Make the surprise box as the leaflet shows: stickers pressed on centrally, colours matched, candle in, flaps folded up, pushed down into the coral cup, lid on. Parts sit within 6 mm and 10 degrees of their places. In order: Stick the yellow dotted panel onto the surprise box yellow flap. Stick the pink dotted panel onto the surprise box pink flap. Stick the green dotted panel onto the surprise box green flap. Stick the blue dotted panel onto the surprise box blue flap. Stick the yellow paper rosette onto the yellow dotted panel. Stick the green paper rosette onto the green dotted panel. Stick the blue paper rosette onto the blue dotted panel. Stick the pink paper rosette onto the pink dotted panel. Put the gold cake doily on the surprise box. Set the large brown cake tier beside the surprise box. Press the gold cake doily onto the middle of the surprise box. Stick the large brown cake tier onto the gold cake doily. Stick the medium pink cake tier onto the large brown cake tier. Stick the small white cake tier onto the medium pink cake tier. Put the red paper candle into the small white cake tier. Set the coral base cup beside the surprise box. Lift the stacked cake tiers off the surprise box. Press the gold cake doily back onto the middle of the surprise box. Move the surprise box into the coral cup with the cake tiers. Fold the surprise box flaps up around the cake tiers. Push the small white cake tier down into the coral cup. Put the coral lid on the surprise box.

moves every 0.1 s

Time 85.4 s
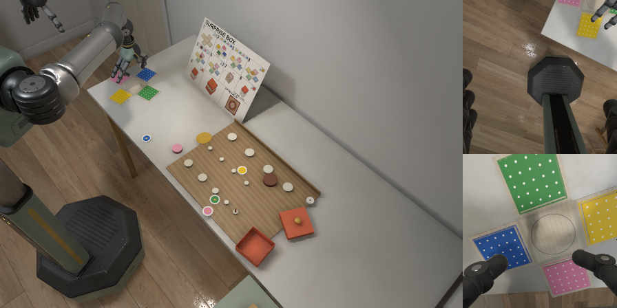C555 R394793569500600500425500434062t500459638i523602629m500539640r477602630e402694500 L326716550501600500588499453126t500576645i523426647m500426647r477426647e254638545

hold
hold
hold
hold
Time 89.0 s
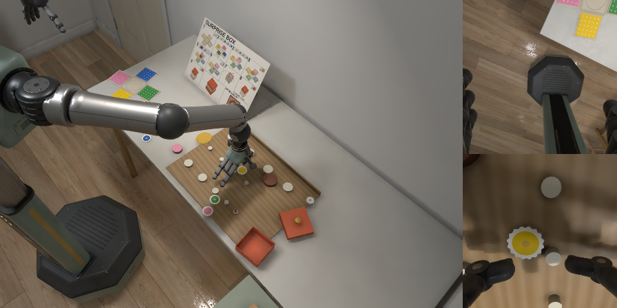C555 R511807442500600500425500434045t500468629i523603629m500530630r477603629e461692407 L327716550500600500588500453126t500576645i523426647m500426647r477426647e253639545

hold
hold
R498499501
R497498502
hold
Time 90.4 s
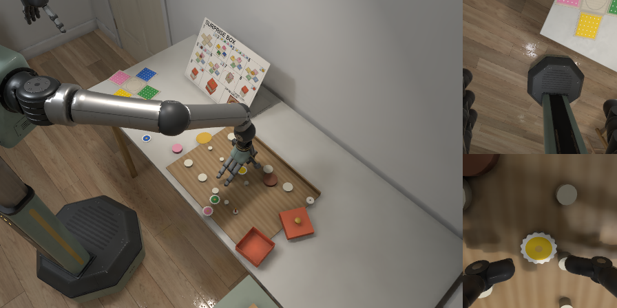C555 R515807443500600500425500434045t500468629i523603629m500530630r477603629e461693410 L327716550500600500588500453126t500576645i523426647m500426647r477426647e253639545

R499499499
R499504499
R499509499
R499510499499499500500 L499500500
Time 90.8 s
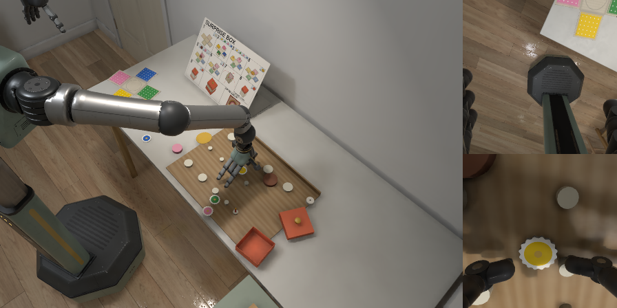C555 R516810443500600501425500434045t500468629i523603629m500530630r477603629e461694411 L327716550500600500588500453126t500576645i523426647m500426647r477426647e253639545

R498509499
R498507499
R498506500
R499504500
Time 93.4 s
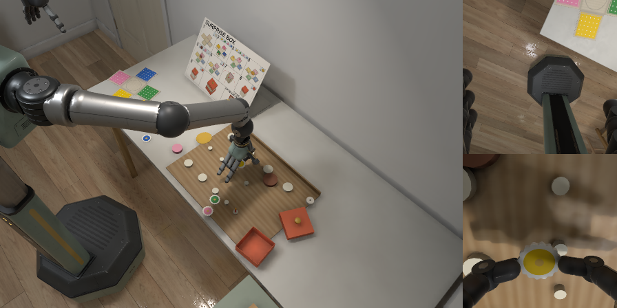C555 R514803444500600500426500433033t500473629i523591639m500524630r477591639e461691407 L327716550500600500588500453126t500576645i523426647m500426647r477426647e254639545

R463468526500490500500r500502498
R451484535500486500500i500499500
R446495539499483500500i500499500r500504497
R446499540499482500500e504497516
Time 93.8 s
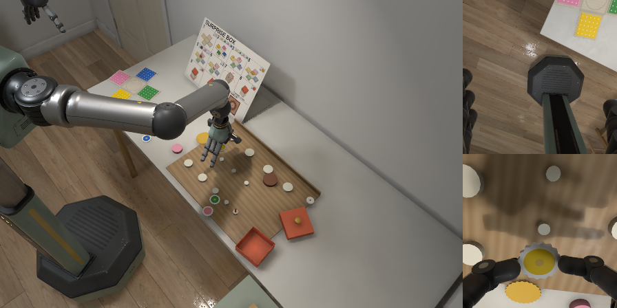C555 R491794460501600499444500417033t500473629i523590639m500524631r477589640e461687403 L327716550500600500588500453126t500576645i523426647m500426647r477426647e254639545

R445500540500481501500i500498501e503495521
R446499540500482501500r500505496
R445499539500481500500
R446499539500481500500
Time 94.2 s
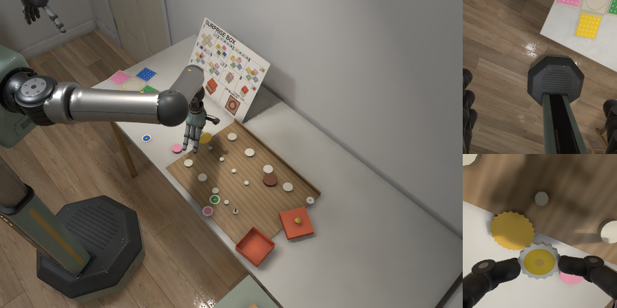C555 R468794478501600499469500405033t500473629i523589639m500524631r477590639e462686413 L327716550500600500588500453126t500576645i523426647m500426647r477426647e254639545

R445499540500481500500
R445499541500481500500e497498545
R445499540501481501500e495498548
R446499540501482501500e492500552
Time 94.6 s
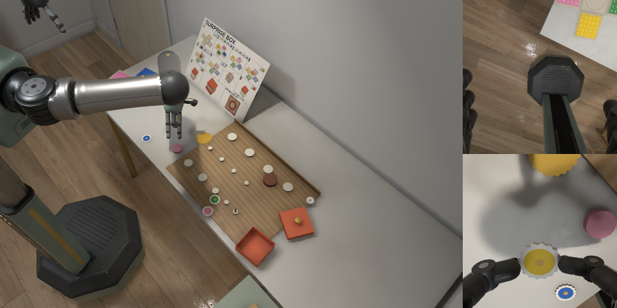C555 R445794496500600500498500400033t500473629i523589639m500524631r477590639e461686432 L327716550500600500588500453126t500576645i523426647m500426647r477426647e254639545

R445499539500481500500
R444498540500481500500
R445499539500482500500
R445500540500481501500
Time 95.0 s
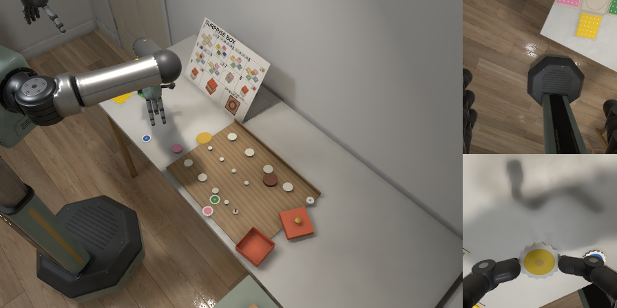C555 R421794514501600500526499403033t500473629i523589639m500524631r477590639e453687455 L327716550500600500588500453126t500576645i523426647m500426647r477426647e254639545

R445499540501481501500
R445499539501481500500e464501552
R445499539500481500500e458500551
R447499538500482500500e455501547
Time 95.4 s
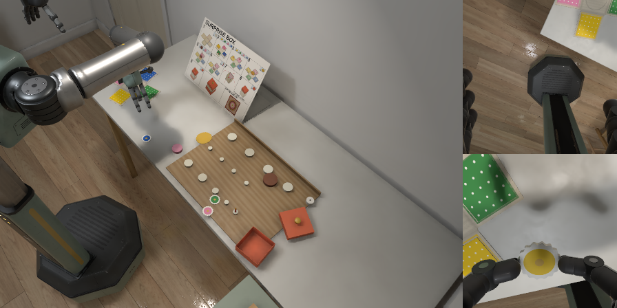C555 R397794532500600500553499415033t500473629i523589639m500524631r477590639e438687477 L327716550500600500588500453126t500576645i523426647m500426647r477426647e254638545

R446505538501484500500
R450511535501488500500
R460520528500492501500
R472526520500496501500
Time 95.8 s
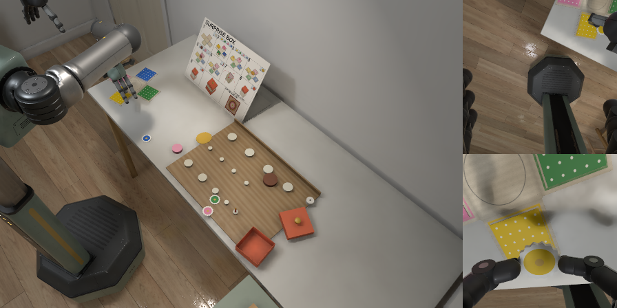C555 R378801546500600499566499425033t500473629i523589639m500524631r477590639e417692493 L326716550500600500588500453126t500576645i523426647m500426647r477426647e254639545

R482525512
R491519506
R496510501
R500503499
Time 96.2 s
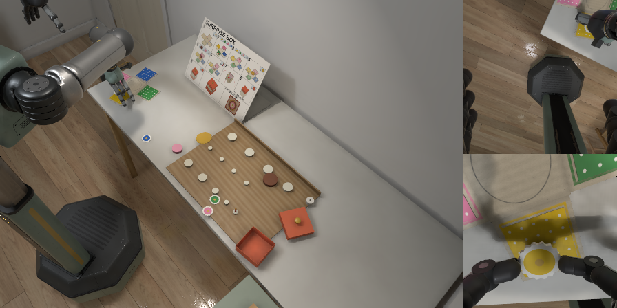C555 R374808549500600499566500425033t500473629i523589639m500524631r477590639e409698497 L327716550500600500588500453126t500576645i523426647m500426647r477426647e254639545

R500499499501500500500
hold
R501500499
R502505498499500498500
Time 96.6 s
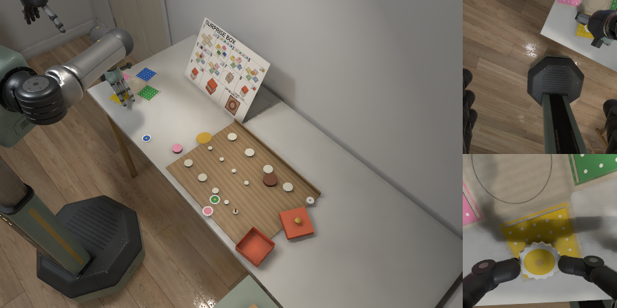C555 R374809549500600500566500425033t500473629i523589639m500524631r477590639e409698497 L327716550500600500588500453126t500576645i523426647m500426647r477426647e253639545

R502510496497500497500
R500512496497500497500
R501510498
R501509498
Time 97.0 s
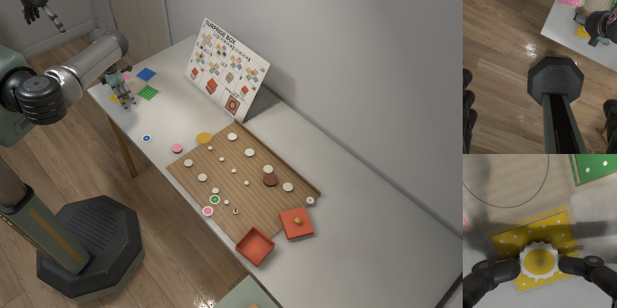C555 R374813549504600497566495425033t500473629i523589639m500524631r477590639e404701498 L327716550500600500588500453126t500576645i523426647m500426647r477426647e254639545

R501508498
R500507498
R500507498
hold
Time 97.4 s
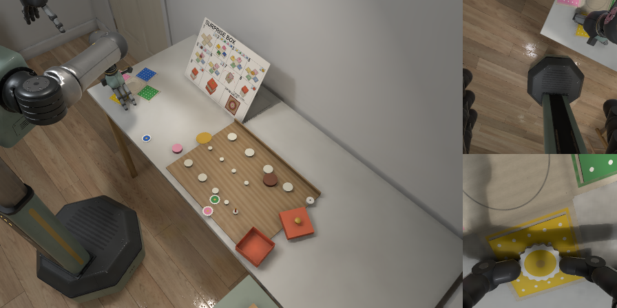C555 R374816549504600497566495425034t500474628i523589639m500525630r477590639e403703498 L327716550500600500588500453126t500576645i523426647m500426647r477426647e254639545

R501506498
Rt500501501m500494499
hold
R501505498i500500501m500495499r500505496
R501502498t500501500i500500501m500498500r500501499
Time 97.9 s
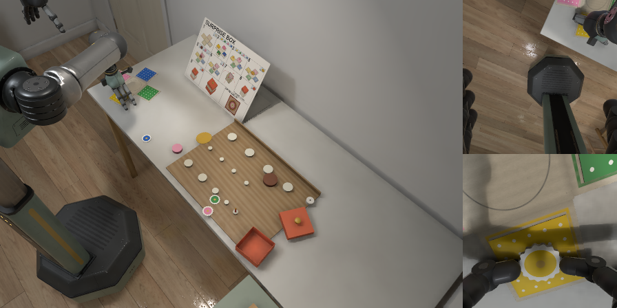C555 R374816549504600497566495425034t500474628i523589639m500525629r477590639e403703498 L327716550500600500588500453126t500576645i523426647m500426647r477426647e254639545

R500499499t500499500i500499500m500500501r500501500
Rm500501500
R500499499i500499500m500502500
Rt500498500m500502500
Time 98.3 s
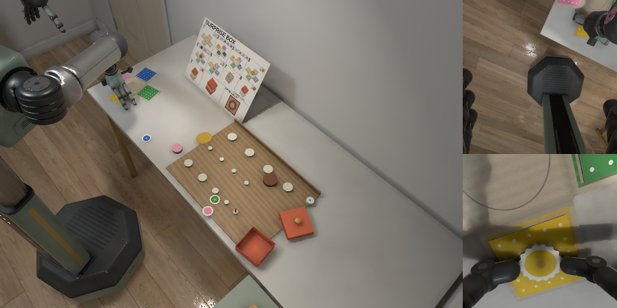C555 R374816549504600496566495425035t500473627i523589639m500526630r477591639e403703498 L327716550500600500588500453126t500576645i523426647m500426647r477426647e254639545

R500498499t500496500m500504500r500498501
Rm500503500r500498502
R501495499r500497502
R501484498i500502498r500501500
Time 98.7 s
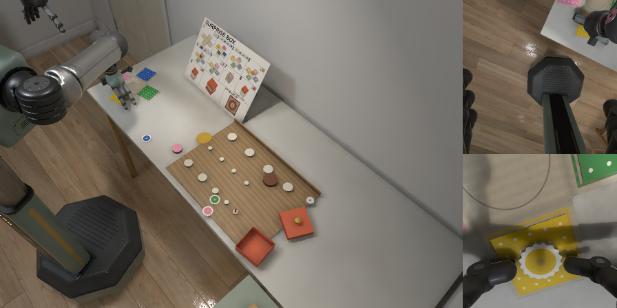C555 R375814549504600497566495425042t500470627i523589639m500529630r477589640e403702498 L327716550500600500588500453126t500576645i523426647m500426647r477426647e254639545

R502471497500500499500t500499501i500506496r500507495
R508459490500502499500t500499501i500510493m500501501r500510493
R517454479500506500500t500499501r500509493
R530467465501511501500t500499501i500508494r500508494
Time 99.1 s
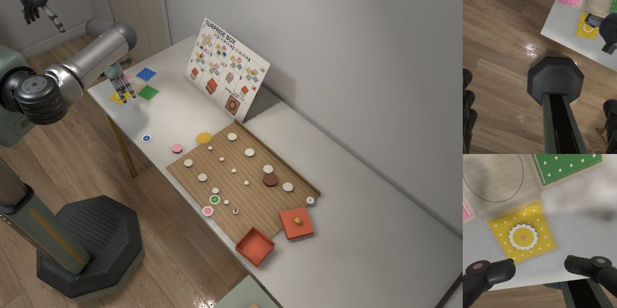C555 R379797543504600497561495421044t500468628i523598633m500530630r477598634e414692495 L326716550501600500588499453126t500576645i523426647m500426647r477426647e254639545

R541484454501515500500r500505495
R545495449500518500500i500503497r500504497
R546499448500520501500i500501499r500504496e549498457
R545500448500520501500i500501499r500504496
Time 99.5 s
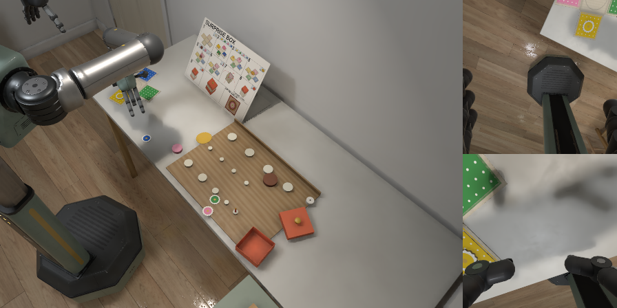C555 R399795521503600497537497407045t500468629i523600632m500530631r477601630e438689478 L327716550500600500588500453126t500576645i523426647m500426647r477426647e253639545

R545500447500520500500r500502498
R545500447500521500500
R546500447500521500500
R546500448500520500500
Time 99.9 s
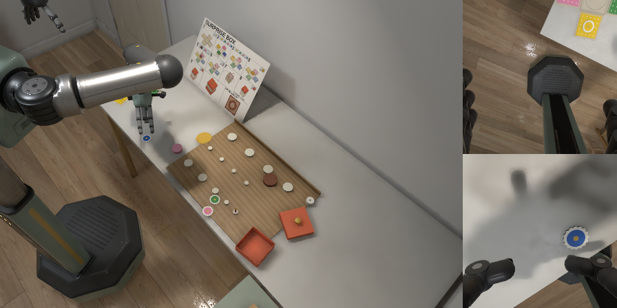C555 R418795498501600498506497400045t500468629i523601631m500530631r477603629e455689452 L327716550500600500588500453126t500576645i523426647m500426647r477426647e253639545

R545500448500520500500i500502498e521496435
R544499448500520500500e515495433
R543499448501521500500e509497430
R543500447500521500500
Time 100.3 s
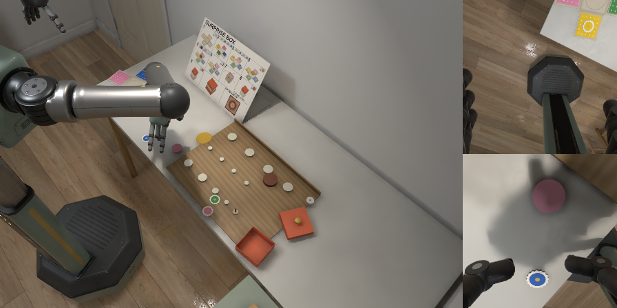C555 R438795475500600499474499403045t500468629i523601631m500530631r477603629e462687421 L327716550500600500588500453126t500576645i523426647m500426647r477426647e254639545

R544499448500520500500
R544499448500520500500
R544500447500521500500
R543499448501521499500
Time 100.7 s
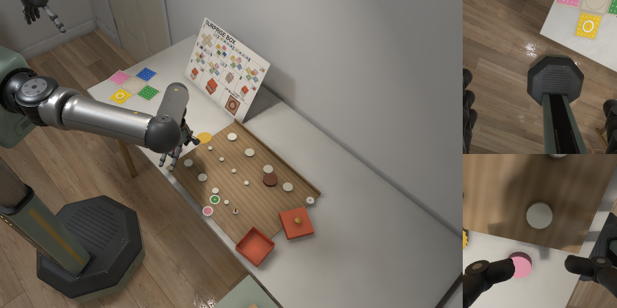C555 R457795452499600499446499416045t500468629i523601631m500530631r477603629e458688392 L327716550500600500588500453126t500576645i523426647m500426647r477426647e254639545

R543499448501521499500
R543499448500521500500
R543499449500520499500
R542503450500517499500
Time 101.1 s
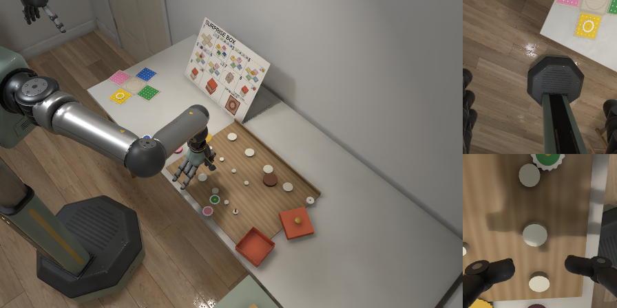C555 R477795430500600500423500436045t500468629i523601631m500530631r477603629e450688373 L327716550500600500588500453126t500576645i523426647m500426647r477426647e254639545

R541508451500515499500e490503484 Le501500501
R534516460500510499500
R526524469501506499500
R516525480
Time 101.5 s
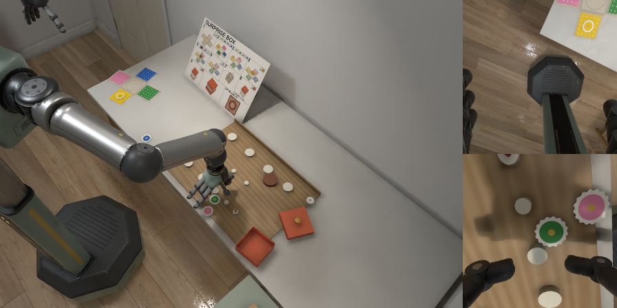C555 R491804413500600501415500447045t500468629i523601631m500530631r477603629e448689370 L327716550500600500588500453126t500576645i523426647m500426647r477426647e254639545

R509520488
R504511494
R500503498
hold
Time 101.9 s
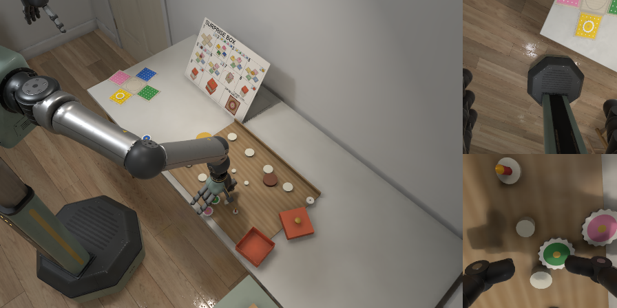C555 R493808411500600501415501447045t500468629i523601631m500530631r477603629e449689373 L327716550500600500588500453126t500576645i523426647m500426647r477426647e254639545

hold
R489497498499501500500
R480495497
R484496498
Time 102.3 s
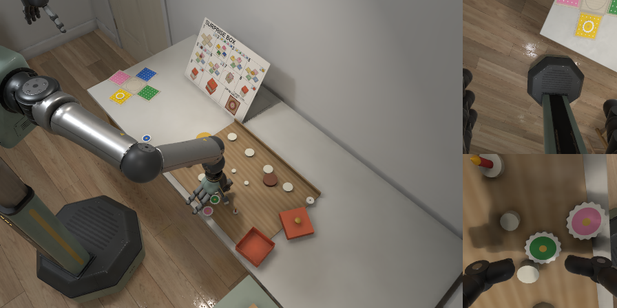C555 R489808411500600500415500448045t500468629i523601631m500530631r477603629e447688370 L327716550500600500588500453126t500576645i523426647m500426647r477426647e254639545

hold
hold
hold
hold
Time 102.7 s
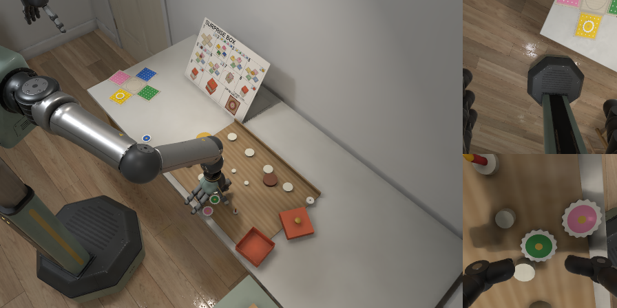C555 R488807411500600500415500448045t500468629i523601631m500530631r477603629e447688369 L327716550500600500588500453126t500576645i523426647m500426647r477426647e254639545

hold
R498498498
hold
R499499499
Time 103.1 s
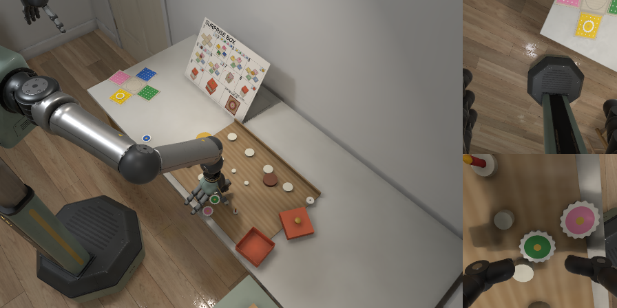C555 R487807410500600500415500448045t500468629i523601631m500530631r477603629e447688369 L327716550500600500588500453126t500576645i523426647m500426647r477426647e254639545

hold
hold
hold
R498505500
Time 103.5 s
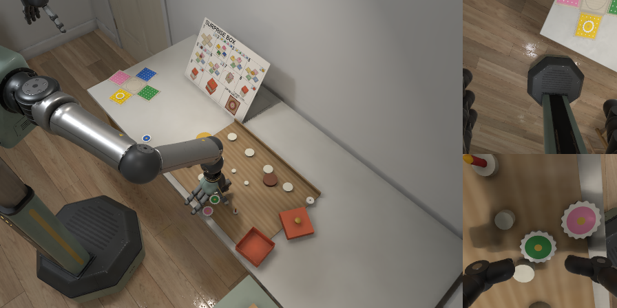C555 R488808410500600500415500448045t500468629i523601631m500530631r477603629e447688369 L327716550500600500588500453126t500576645i523426647m500426647r477426647e254639545

R498510500
R499511500500500501500
R499510500
R499508500
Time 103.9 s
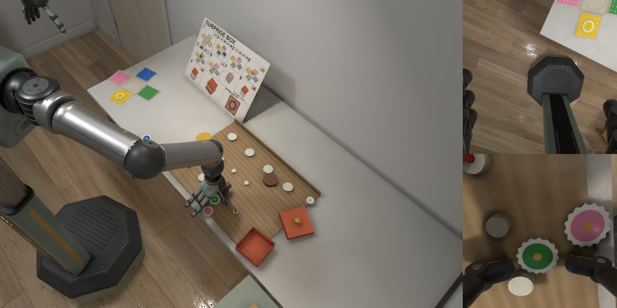C555 R487813410499600500415499448045t500468629i523601631m500530631r477603629e449689373 L327716550500600500588500453126t500576645i523426647m500426647r477426647e254639545

R499506500
R499505500
R498504499
hold
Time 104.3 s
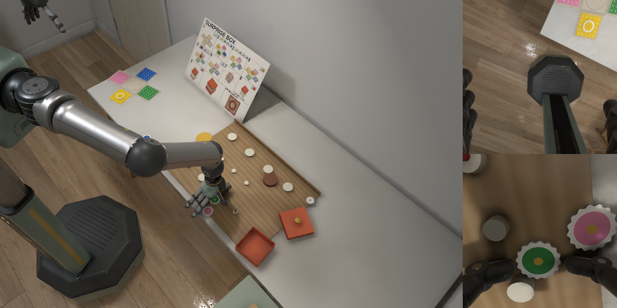C555 R487814411500600500415500448045t500468628i523601631m500530630r477603629e450689374 L327716550500600500588500453126t500576645i523426647m500426647r477426647e254639545

hold
hold
R499500499t500505501i500502498m500497501
R498498499t500506501m500494501
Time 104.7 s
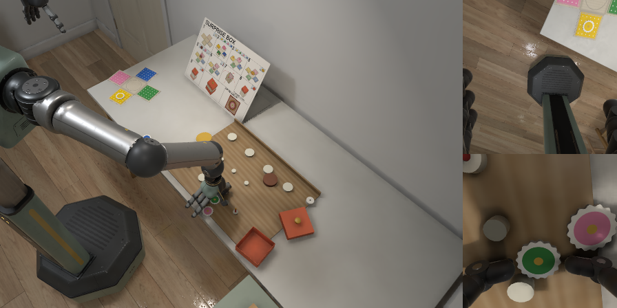C555 R488814411499600500415499448042t500469629i523600631m500529630r477603629e450689374 L327716550500600500588500453126t500576645i523426647m500426647r477426647e254639545

R498498499m500496501
Rt500505500m500495500
Rm500495500
Rt500499500m500498500
Rt500501499i500500499m500495498r500496504
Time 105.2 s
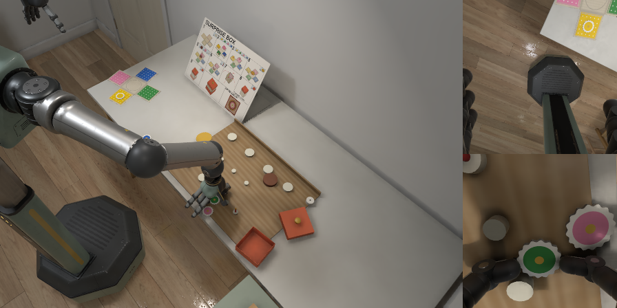C555 R487814411499600500415499448034t500473629i523600632m500525631r477603629e450689374 L327716550500600500588500453126t500576645i523426647m500426647r477426647e254639545

R499499500i500497502r500494505
Rt500503499i500495504m500494498r500494505
Ri500497503r500494505
Rt500504499i500499501r500494505
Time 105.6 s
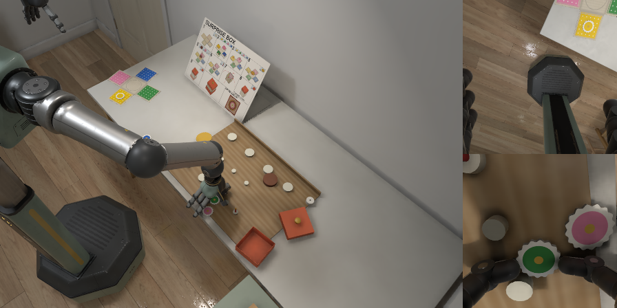C555 R487814410499600500415499448034t500473629i523593637m500524630r477597634e450689374 L327716550500600500588500453126t500576645i523426647m500426647r477426647e254639545

Rr500493505
R499497500i500499501r500496503
R499485500t500503499m500495499
R498470501r500499501
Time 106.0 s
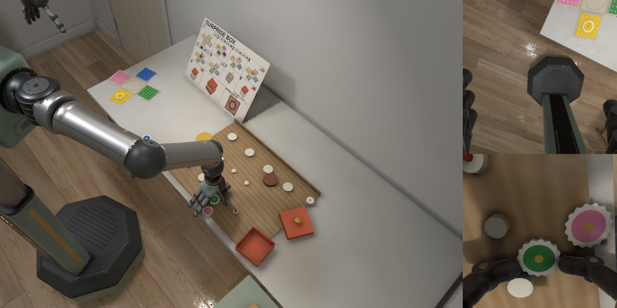C555 R487811411499600500415499448033t500473629i523593637m500524631r477591638e449689372 L327716550500600500588500453126t500576645i523426647m500426647r477426647e254639545

R492459510500499500500m500496499r500499500
R484455523500496500500i500501499r500501499
R476468540499491500500r500502498
R469485553499488500500
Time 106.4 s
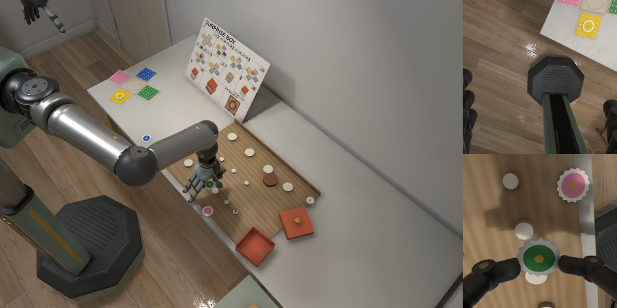C555 R482795421500600500418500442033t500473629i523593637m500524631r477589640e446687368 L327716549500600500588500453126t500576645i523426647m500426647r477426647e254639545

R466496560500485500500t500502499i500499500r500505496
R466499560500484500500
R465499559500484500500i500497502m500497499r500506496
R465499558500485500500i500497502
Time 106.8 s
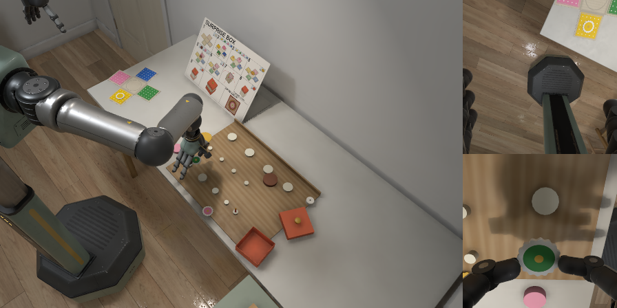C555 R469795444500600499432500427033t500473629i523591638m500524631r477589640e455688384 L327716550500600500588500453126t500576645i523426647m500426647r477426647e254639545

R465499558500485501500
R465499558500484501500e515501560
R465499560501484500500
R466498560501484499500
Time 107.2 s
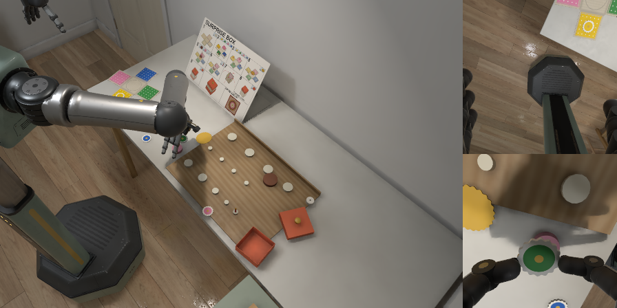C555 R452794473500600500454499411033t500473629i523589639m500524631r477594636e461689409 L327716550500600500588500453126t500576645i523426647m500426647r477426647e254639545

R465499558500484500500
R464499558500484500500
R464498558501484500500
R465498558501485500500e484500564
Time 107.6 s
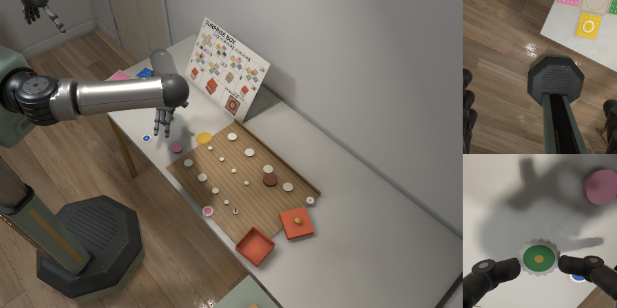C555 R439795496500600499474499404033t500473629i523589639m500524631r477594636e459691437 L327716550500600500588500453126t500576645i523426647m500426647r477426647e254639545

R465499558501485500500
R465499559501484500500
R465499557500484500500
R464499558500484500500
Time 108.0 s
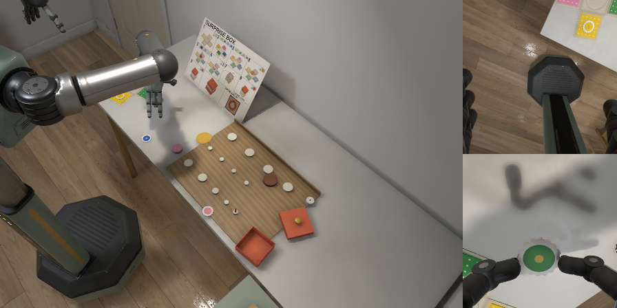C555 R423795526500600500501500400033t500473629i523589639m500524631r477594636e448691465 L327716550500600500588500453126t500576645i523426647m500426647r477426647e254639545

R466504555501487500500
R468510552501489500500
R474519543501492500500
R481526531501496500500
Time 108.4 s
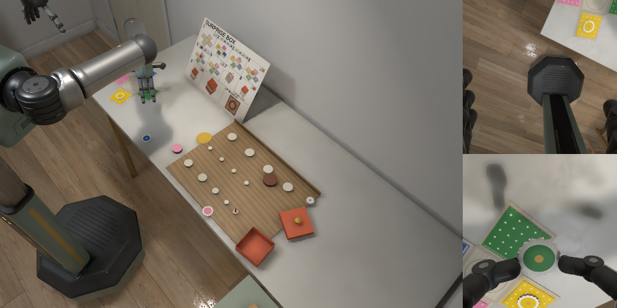C555 R409799549500600500518500402033t500473629i523589639m500524631r477594636e429695485 L327716550500600500588500453126t500576645i523426647m500426647r477426647e254639545

R488526519
R494520511
R498511503501500500500
hold
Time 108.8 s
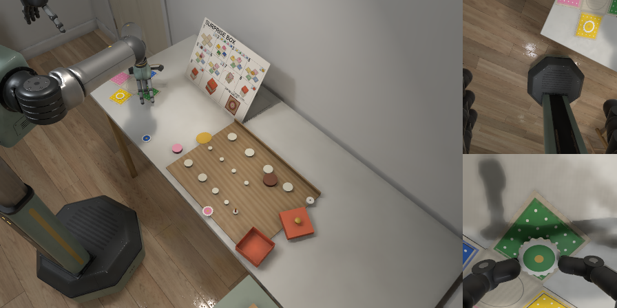C555 R406808555500600500519500402033t500473629i523589639m500524631r477594636e419701491 L327716550500600500588500453126t500576645i523426647m500426647r477426647e253639545

R501499498
hold
hold
hold
R501499498
